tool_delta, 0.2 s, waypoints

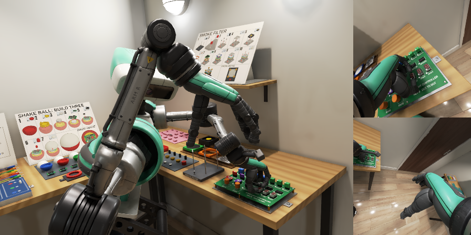R 73 159 501, 0 100 -1, 100 0 7, 96, tips 15 -12 123, 21 106 124, 4 106 125, -13 107 122, -28 104 102. L 243 461 827, 8 100 -5, -80 3 -60, 12, tips 18 -28 106, 18 -65 107, 7 -44 66, -10 -42 58, -22 -41 52. Base. Camera 486, -2 21 98, 100 9 0

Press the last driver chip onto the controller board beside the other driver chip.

R500500500 L501500491500500500501t500500500i500499500m500501507r500502505l501501505 B500500500
